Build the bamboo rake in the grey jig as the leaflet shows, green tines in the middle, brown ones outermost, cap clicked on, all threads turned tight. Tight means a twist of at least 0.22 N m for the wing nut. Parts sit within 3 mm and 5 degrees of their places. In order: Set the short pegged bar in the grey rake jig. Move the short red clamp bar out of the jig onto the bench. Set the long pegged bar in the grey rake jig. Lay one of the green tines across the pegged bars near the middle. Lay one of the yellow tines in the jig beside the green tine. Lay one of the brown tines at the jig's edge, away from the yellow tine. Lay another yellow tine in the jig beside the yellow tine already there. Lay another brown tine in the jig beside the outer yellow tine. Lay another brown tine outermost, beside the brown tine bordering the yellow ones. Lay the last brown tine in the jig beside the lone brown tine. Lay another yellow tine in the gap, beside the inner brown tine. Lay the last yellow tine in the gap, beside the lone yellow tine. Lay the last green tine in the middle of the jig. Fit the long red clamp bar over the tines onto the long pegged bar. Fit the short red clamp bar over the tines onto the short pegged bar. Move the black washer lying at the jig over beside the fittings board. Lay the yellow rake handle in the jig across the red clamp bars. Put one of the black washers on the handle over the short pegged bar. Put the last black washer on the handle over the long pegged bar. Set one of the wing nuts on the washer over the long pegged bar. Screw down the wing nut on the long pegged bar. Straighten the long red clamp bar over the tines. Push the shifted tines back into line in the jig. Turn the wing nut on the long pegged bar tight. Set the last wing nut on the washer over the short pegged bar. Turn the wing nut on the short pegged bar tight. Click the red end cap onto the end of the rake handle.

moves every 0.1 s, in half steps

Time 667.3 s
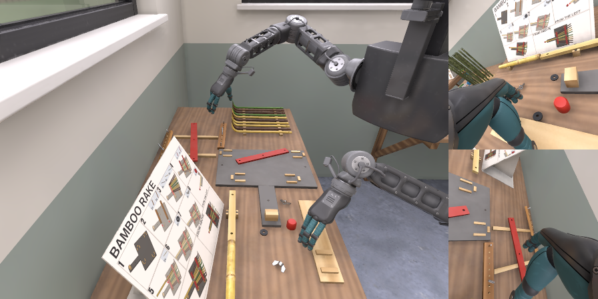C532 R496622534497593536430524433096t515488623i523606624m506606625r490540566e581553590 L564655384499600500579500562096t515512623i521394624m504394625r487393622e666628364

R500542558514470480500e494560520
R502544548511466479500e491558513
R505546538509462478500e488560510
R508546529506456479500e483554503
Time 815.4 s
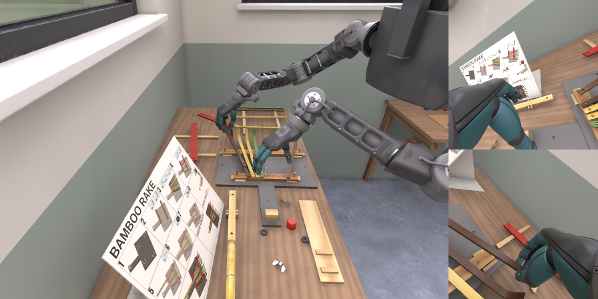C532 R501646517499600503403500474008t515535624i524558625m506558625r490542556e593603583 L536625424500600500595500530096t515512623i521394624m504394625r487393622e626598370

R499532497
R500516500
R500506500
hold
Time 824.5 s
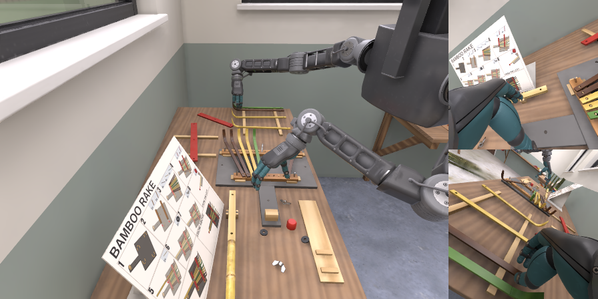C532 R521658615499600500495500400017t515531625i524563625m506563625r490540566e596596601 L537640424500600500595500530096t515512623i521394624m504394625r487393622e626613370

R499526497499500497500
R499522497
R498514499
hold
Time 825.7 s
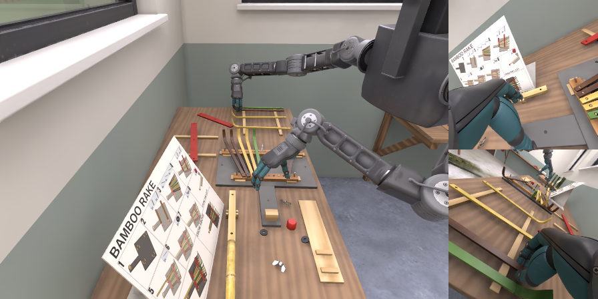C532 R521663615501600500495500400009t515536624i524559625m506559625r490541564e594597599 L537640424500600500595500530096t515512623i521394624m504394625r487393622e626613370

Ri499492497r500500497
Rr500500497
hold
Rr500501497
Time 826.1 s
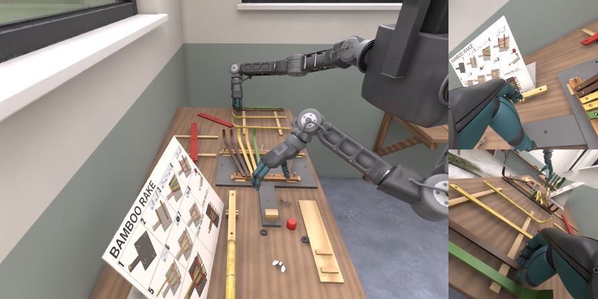C532 R521663615501600500495500400008t515536624i524559625m507559625r490541560e594597599 L537640424500600500595500530096t515512623i521394624m504394625r487393622e626613370

R500498500
R500488500
R499476502t502516495r500501497
R499470502
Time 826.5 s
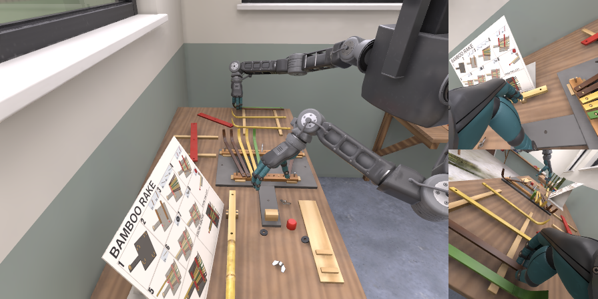C532 R521660615500600500495500400008t515536624i524559625m507559625r490542557e594596600 L537640424500600500595500530096t515512623i521394624m504394625r487393622e626613370

R500470500
R500480500
hold
hold
hold
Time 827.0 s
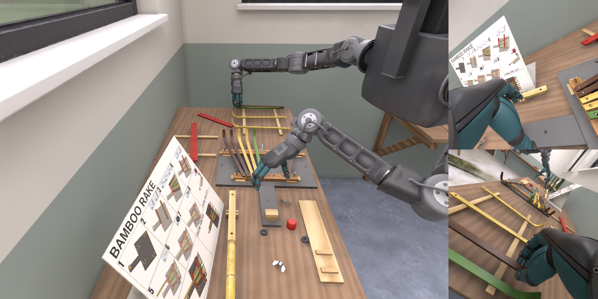C532 R521656615500600500495500400008t515536625i524559625m507559625r490542556e595595601 L537640424500600500595500530096t515512623i521394624m504394625r487393622e626613370

R501498498 L500496500
R500486500e499482502 L500486500e500486500
R500470500e497466501 L500470500e500470500
R497456501e497454501 L499456502e500456500
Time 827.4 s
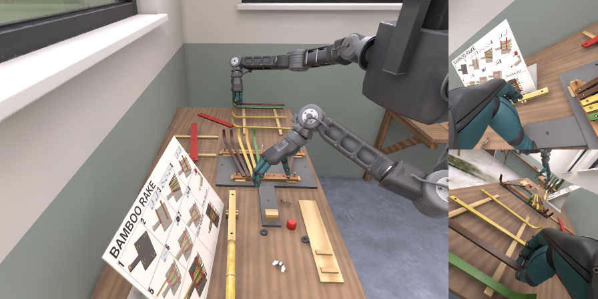C532 R521652615500600500495500400008t515536625i524559625m507559625r490542556e595592601 L537636424500600500595500530096t515512623i521394624m504394625r487393622e626610370

R500448500e501452503 L499448502e497454501
R500444500e503450504 L500446500e497452501
R502450501e501452503 L500450500e500454500
R500454500e500454500 L500454500e500454500
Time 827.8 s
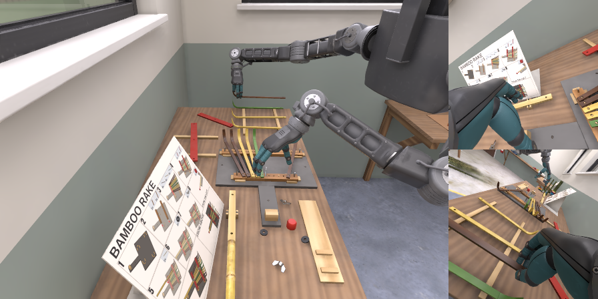C532 R521641615501600500495500400008t515536625i524559625m507559625r490542556e596582602 L537625424500600500595500530096t515512623i521394624m504394625r487393622e625601370

R500454500e500454500 L500454500e500454500
R500456500e498456499 L500456500e500456500
R500456500e498456499 L500456500e500456500
R500456500e498456499 L500456500e500456500
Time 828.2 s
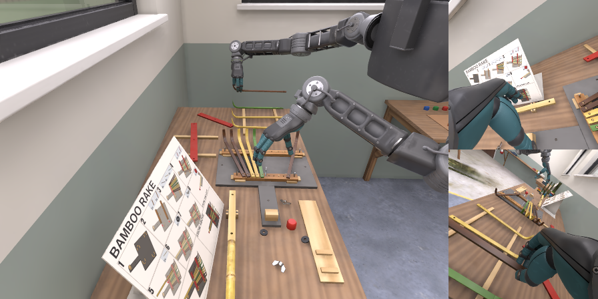C532 R521632615501600500495500400008t515536625i524559625m507559625r490542556e596572602 L537616424500600500595500530096t515512623i521394624m504394625r487393622e625591370

R500456500e498456499 L500458500e500456500
R500466500e497460496 L500468500e503458499
R500482500e496474495 L500482500e504472500
hold
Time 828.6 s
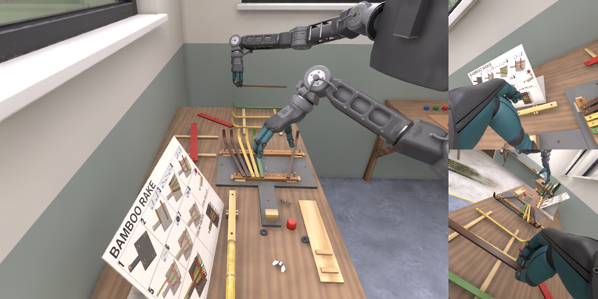C532 R520626615500600500495500400008t515536625i524559625m507559625r490542556e595565601 L536610424500600500595500530096t515512623i521394624m504394625r487393622e626583370

hold
hold
hold
hold
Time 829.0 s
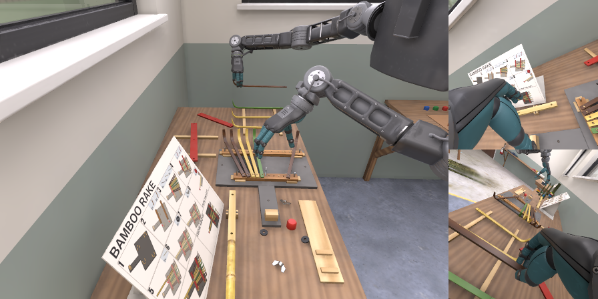C532 R521626615500600500495500400008t515536625i524559625m507559625r490542556e595565601 L536610424500600500595500530096t515512623i521394624m504394625r487393622e626583370

L500500500 B500500495
B500500482
B500500464
B500500448
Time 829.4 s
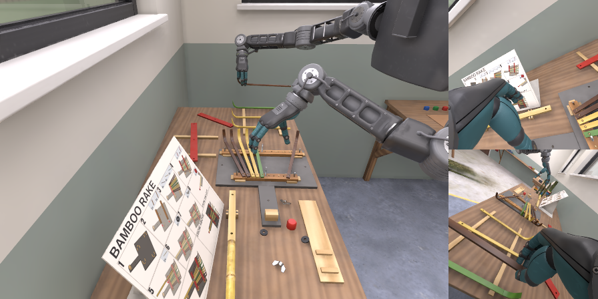C532 R530627624501600500489500401008t515536625i524559625m507559625r490542556e601565604 L533610433500600500597500524096t515512623i521394624m504394625r487393622e621583372

B500500437
B500500431
R501500498 B500500431
B500500437
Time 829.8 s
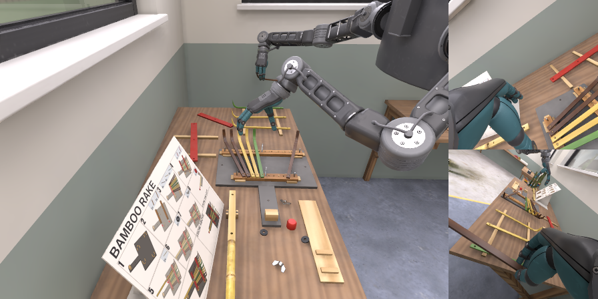C532 R560626647500600500470500405008t515536625i524559625m507559625r490542556e626565614 L526610459500600500600500505096t515512623i521394624m504394625r487393622e601583382

B500500448
B500500464
B500500483
hold
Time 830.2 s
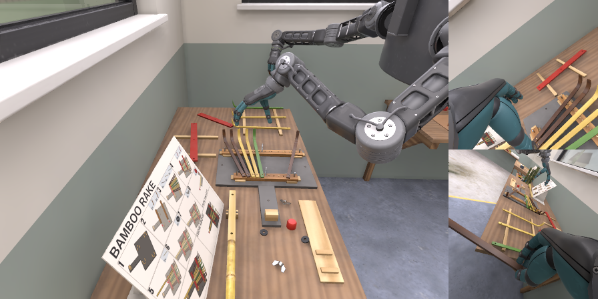C532 R576626656500600500461500408008t515536625i524559625m507559625r490542556e641565617 L525610471500600500600500496096t515512623i521394624m504394625r487393622e590583389

hold
R500500500
hold
Rt503516494m499492496r500501500
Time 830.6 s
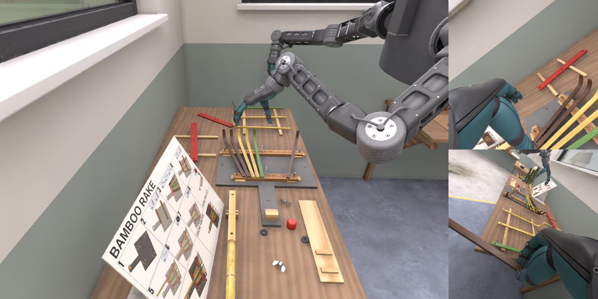C532 R575626656500600500462500408008t515536625i524559625m507559625r490542556e641565617 L525610471500600500600500496096t515512623i521394624m504394625r487393622e591583389

hold
hold
R501490494500502500500
R499482484500504500500
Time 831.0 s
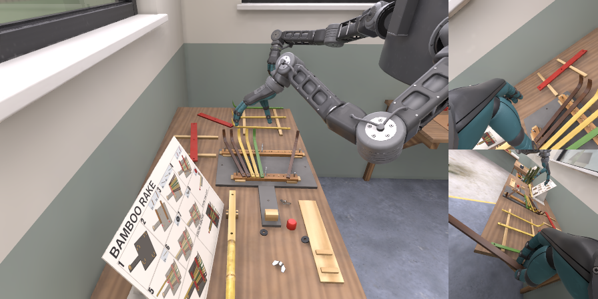C532 R575625655500600500461500408008t516536624i524559625m506559625r490543556e642564617 L525610470500600500600500496096t515512623i521394624m504394625r487393622e591583389

R500482469500510500500e553500507
R499490453500514500500e564512501
R500494437500518500500e568526494
R499500419500524500500e574552479
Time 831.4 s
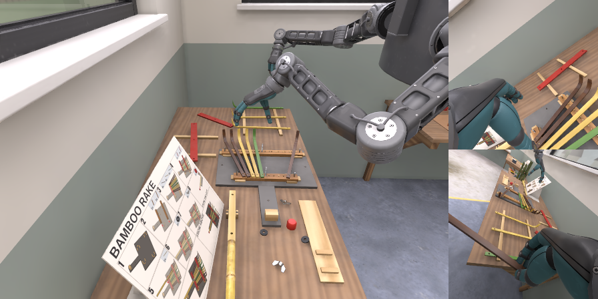C532 R575623644501600501451501413008t516536624i524559625m506559625r490543556e653566618 L525610470500600501600500496096t515512623i521394624m504394625r487393622e591583389

R500504399499530502500e582564468
R501512379499536502500e585564460
R500514368499538502500
R498516362500540500500t501515495m499493497
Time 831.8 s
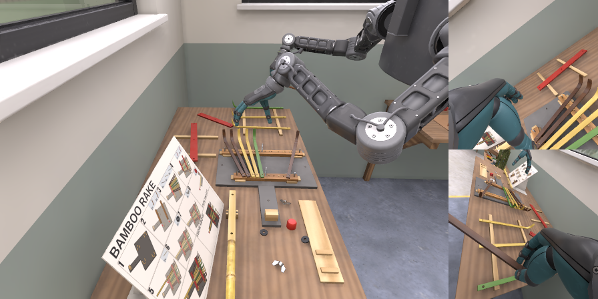C532 R574626620500600501431501428008t516536624i524559625m506559625r490543556e670579610 L525610471500600501600500496096t515512623i521394624m504394625r487393622e591583389

R499518360500542500500
R499518360499542502500
R500520359499540502500
R497520360499540502500
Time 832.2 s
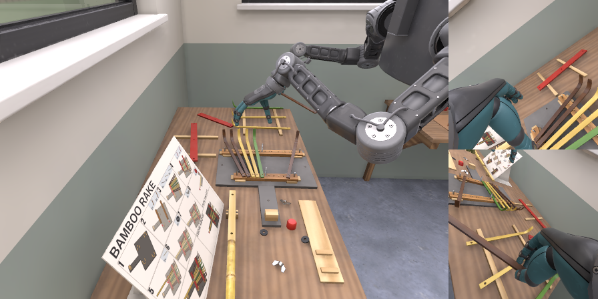C532 R574630591500600502413501451008t516536624i524559625m506559625r490543556e682586601 L525610471500600500600500496096t515512623i521394624m504394625r487393622e591583389

R497520360499542502500e523544447
R499518360499542502500e511556434
R499518360502542501500e501566420
R498518362502540501500e493570404
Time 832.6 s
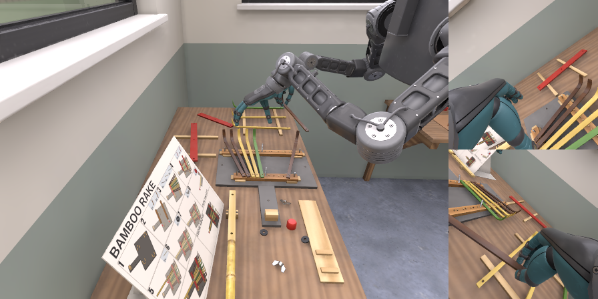C532 R574634562500600503402501479008t516536624i524559625m506559625r490543556e684597588 L525610471500600500600500496096t515512623i521394624m504394625r487393622e591583389

R496518363501542503500e487570388
R497520364499542502500e487566376
R497522364500542500500t500515494e484556368
R497524368502538501500e472538401
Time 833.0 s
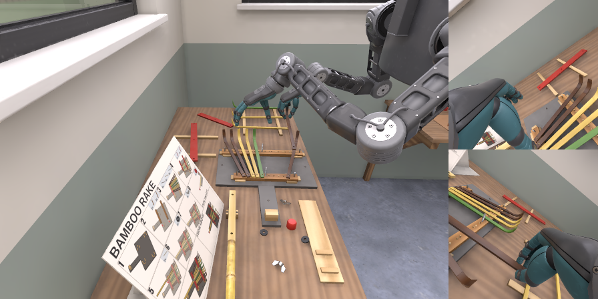C532 R573638534500600502400500508008t516536624i524559625m506559625r490543556e681611563 L525610470500600500600500496096t515512623i521394624m504394625r487393622e591583389

R499528374502536501500e456524450
R501536402502530501500e455516477
R500544430502522501500e462510492
R500544460500512500500e477504502
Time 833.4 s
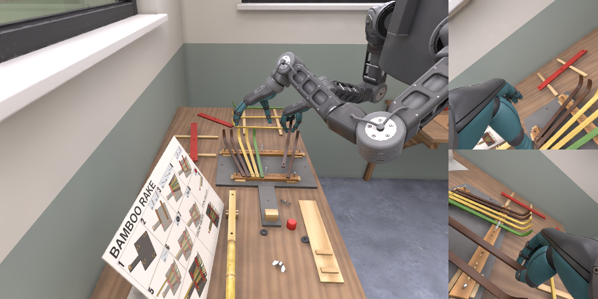C532 R572646515500600504404499527008t515536624i524559625m506559625r490543556e673614555 L525610470500600500600500496096t515512623i521394624m504394625r487393622e591583389

R501536485e492500507
R502522501e502500505
hold
hold
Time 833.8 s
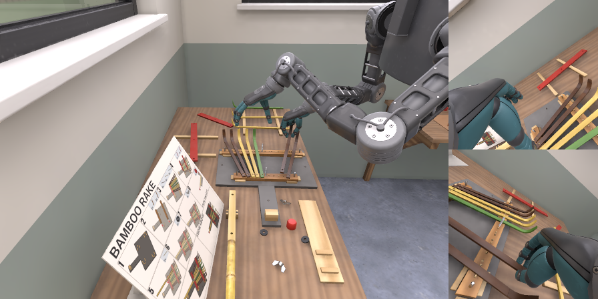C532 R573650515500600503404499528008t515536624i524559625m506559625r490543556e672615556 L525610470500600500600500496096t515512623i521394624m504394625r487393622e591583389

hold
R497508501500498500500
R497516501500496500500
R497522501500496500500
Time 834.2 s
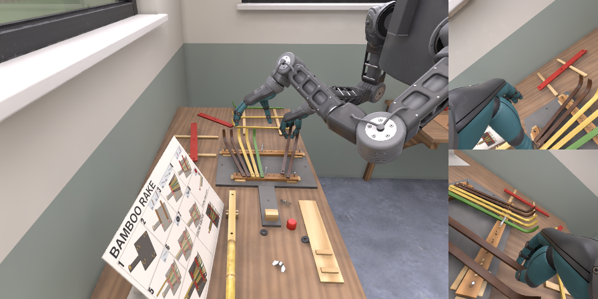C532 R572652515500600503404499526008t515536624i524559625m506559625r490543556e672615557 L525610470500600500600500496096t515512623i521394624m504394625r487393622e591583389

R500524500500496500500
R500522500
R500516500
R500510500
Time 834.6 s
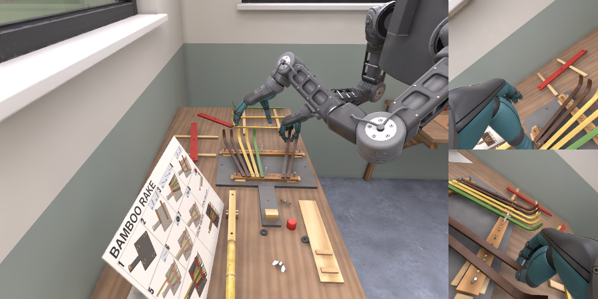C532 R572656515500600503403499525008t515536624i524559625m506559625r490543556e672614557 L525610470500600500600500496096t515512623i521394624m504394625r487393622e591583389

hold
hold
hold
R500504500
R500510500498500499500
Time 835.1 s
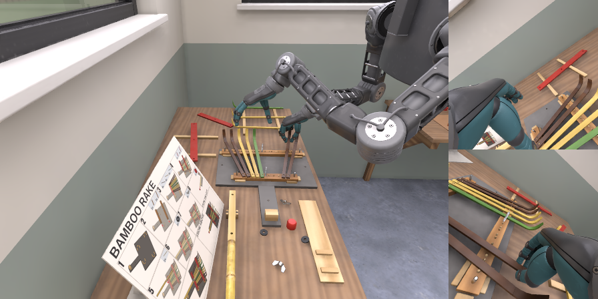C532 R572657515500600503403499525008t515536624i524559625m506559625r490543556e672614557 L525610471500600500600500496096t515512623i521394624m504394625r487393622e591583389

R500514500496500500500
R500512500t501511497i499494498m500495498
R499508502497502501500t500504499i500498499m500498499
Rt500499500i500501500m500501500
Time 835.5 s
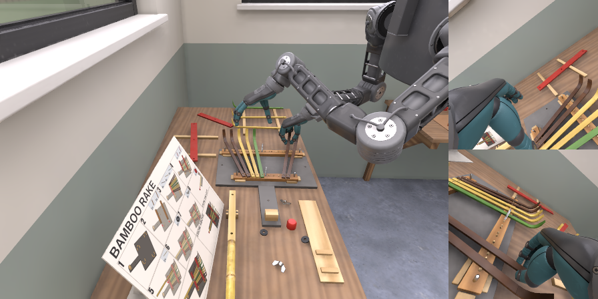C532 R572659515500600501403500525009t515535624i524559625m506559625r490543556e673614558 L525610471500600501600500496096t515512623i521394624m504394625r487393622e591583389

Rt500497500i500504500m500503500
Ri500503500
hold
Rm500501500r500499503
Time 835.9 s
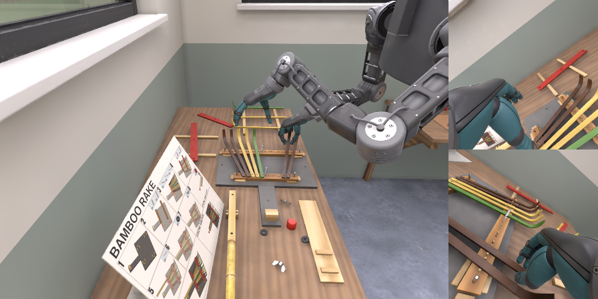C532 R572659515500600501403500526015t515532624i524562625m506562625r490543556e673614558 L525610471500600500600500496096t515512623i521394624m504394625r487393622e591583389

Rt500499500m500501500r500499505
Rr500499505
R500494500r500499505
R500486500r500499504
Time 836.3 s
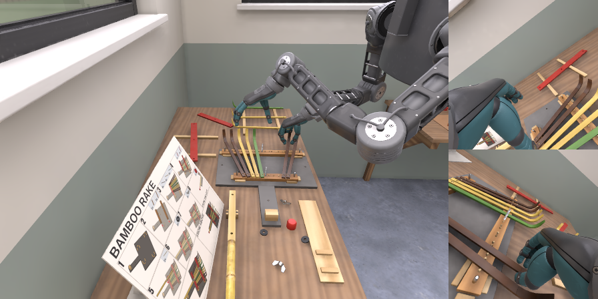C532 R572659515500600501403500526016t515531624i524563625m506562625r490542562e673614558 L525610470500600500600500496096t515512623i521394624m504394625r487393622e591583389

R500482500r500498504
R500484500
R500490500
hold
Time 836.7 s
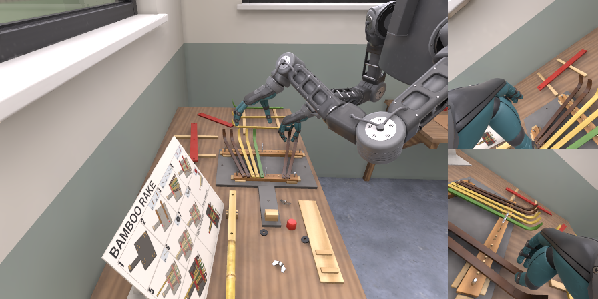C532 R572656515500600501403500526016t515531624i524563625m506562625r490540566e673614557 L525610470500600500600500496096t515512623i521394624m504394625r487393622e591583389

hold
R500488500500498500500t500499500m500501500
R496476503500496500500
R491458509500490500500
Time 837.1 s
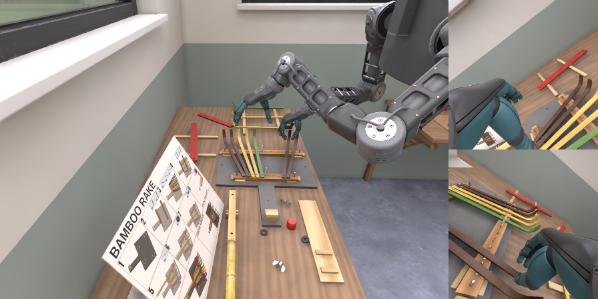C532 R572652515500600501403500524017t515531624i524563625m506563625r490540566e673614558 L525610470500600500600500496096t515512623i521394624m504394625r487393622e591583389

R480446517500482500500e472498533
R464448531500468500500e457492559
R450460544500454500500
R438474556500442500500
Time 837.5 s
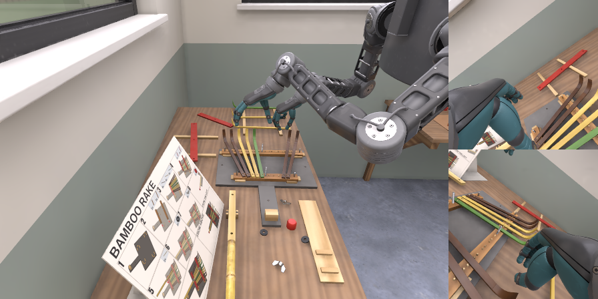C532 R564643522500600501400500498018t515530624i524563625m506563625r490540566e665613569 L525610470500600501600500496096t515512623i521394624m504394625r487393622e591583389

R430488563500434500500
R423496567498430499500
R423498567498428499500
R423498567498428499500
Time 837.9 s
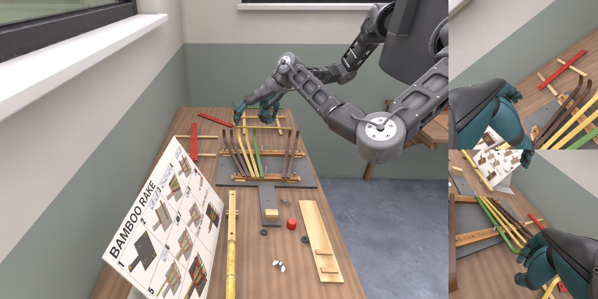C532 R549642535500600501413500450018t515530624i524563625m506563625r490540566e650602589 L525610471500600501600500496096t515512623i521394624m504394625r487393622e591583389

R424500569498428499500e416448547
R423500568498430499500e414460519
R423502567498430499500e407470498
R424504565500428500500e398474480
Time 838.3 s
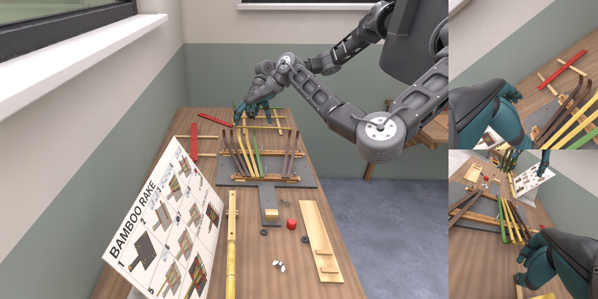C532 R533642550501600500447501415018t515530624i524563625m506563625r490540566e632593595 L525610471500600500600500496096t515512623i521394624m504394625r487393622e591583389

R425508563499430502500e391474463
R433522556499438502500
R445542546500448500500
R467560530500464500500
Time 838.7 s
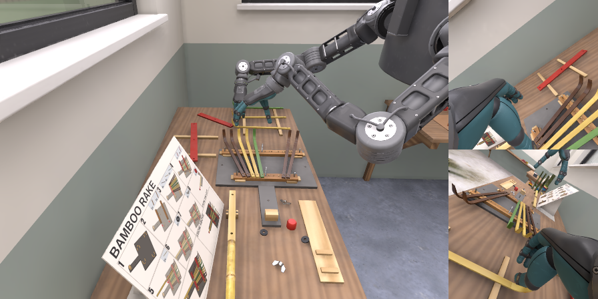C532 R520647560500600499486499401018t515530624i524563625m506563625r490540566e610587586 L525610471500600500600500496096t515512623i521394624m504394625r487393622e591583389

R483566516502480501500
R495558509
R500538504
R501518503
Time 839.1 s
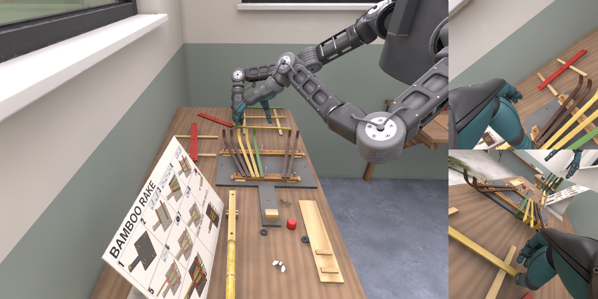C532 R519657562500600500492500400018t515530624i524563625m506563625r490540566e603586579 L525610471500600500600500496096t515512623i521394624m504394625r487393622e591583389

R500506500500500500500
hold
hold
R501510503
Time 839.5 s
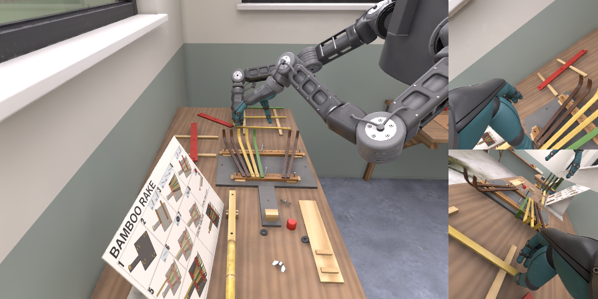C532 R519658562500600499492499400018t515530624i524563625m506563625r490540566e602586579 L525610471500600500600500496096t515512623i521394624m504394625r487393622e591583389

R501522503
R500528500
R500524500t500505500i500496500m500495500
R500516500
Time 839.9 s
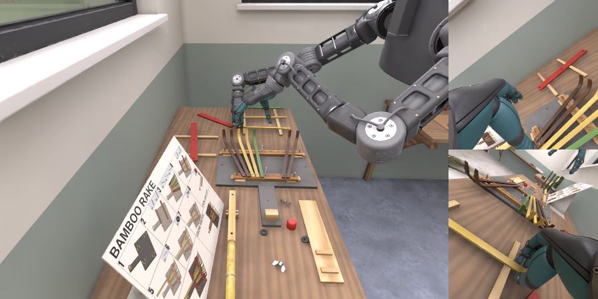C532 R519663562500600499492499400013t515533624i524561625m506561625r490540566e601586576 L525610470500600500600500496096t515512623i521394624m504394625r487393622e591583389

R502506501503500499500t500505500i500496500m500495500
Rt500501500i499499500m501500500
Rt501506498i499498499m500498499r500501499
Rt501512496i499495498m500495497r500500497
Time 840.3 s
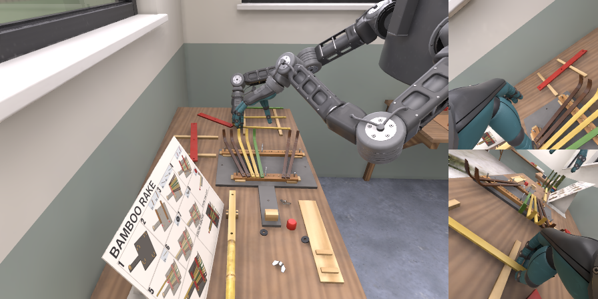C532 R519663562500600501492501400010t515535624i524559625m506559625r490540565e601586576 L525610471500600500600500496096t515512623i521394624m504394625r487393622e591583389

Rt502516495i499493498m499493497
Rt501514495i499493498r500500497
Rt501514495i499492498m499492497r500500497
hold
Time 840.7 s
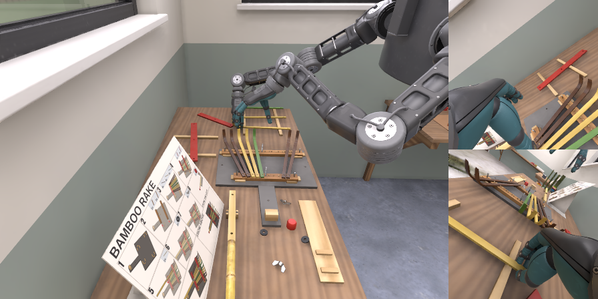C532 R520663562500600501492501400008t515536624i524559625m506559625r490540561e601586576 L525610471500600500600500496096t515512623i521394624m504394625r487393622e591583389

Rr500501497
R498488499
R498474499i498493497m500493497r500501497
R499456502
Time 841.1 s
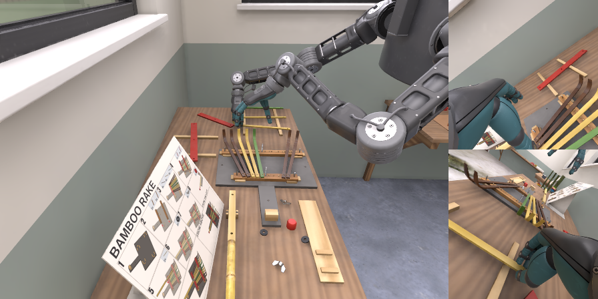C532 R519660562500600501492501400008t515535624i524559625m506559625r490541558e601586577 L525610470500600501600500496096t515512623i521394624m504394625r487393622e591583389

R503444499500502500500
R508422493499510502500r500501499
R518408482498520499500
R535418466500536500500e572512561
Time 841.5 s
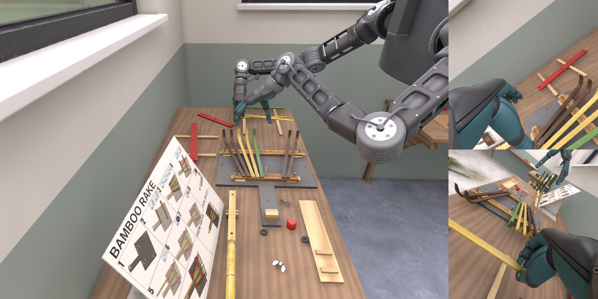C532 R522643560500600501482501402008t515536624i523559625m506559625r490542557e609587586 L525610471500600501600500496096t515512623i521394624m504394625r487393622e591583389

R548440450500552500500
R561468437500564500500
R568486429499572502500
R573496423499576502500
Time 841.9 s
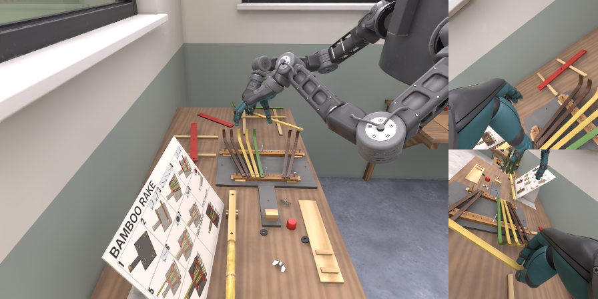C532 R534637547499600502440502420008t515536624i523559625m506559625r490542557e628591596 L525610471500600501600500496096t515512623i521394624m504394625r487393622e591583389

R574498421499578502500
R571498422499578502500e573544476
R569498423499578502500e566560446
R569500425499578502500e560568423
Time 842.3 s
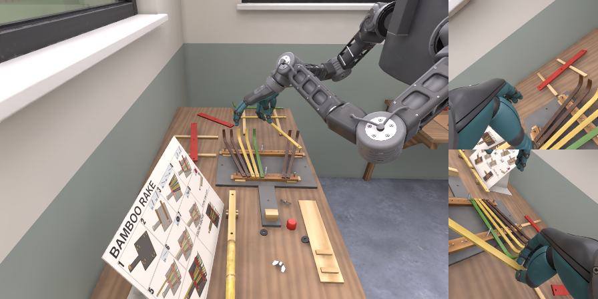C532 R549637531500600502407501463008t515536624i523559625m506559625r490542557e644599592 L525610470500600501600500496096t515512623i521394624m504394625r487393622e591583389

R569502427501578503500
R564508432502574501500
R559518438502566501500
R543538455502550501500
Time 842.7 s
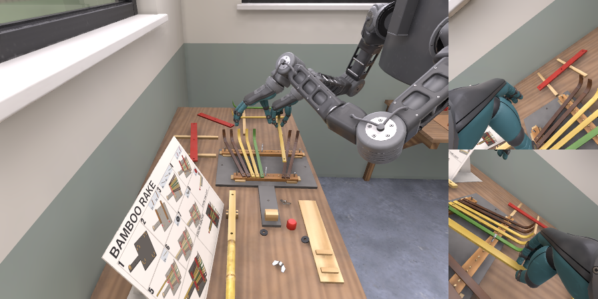C532 R561640518500600503401499512008t515536624i523559625m506559625r490542557e654612572 L525610470500600500600500496096t515512623i521394624m504394625r487393622e591583389

R528554472502532501500
R513554488503516499500
R505542496
R500522500500500500500
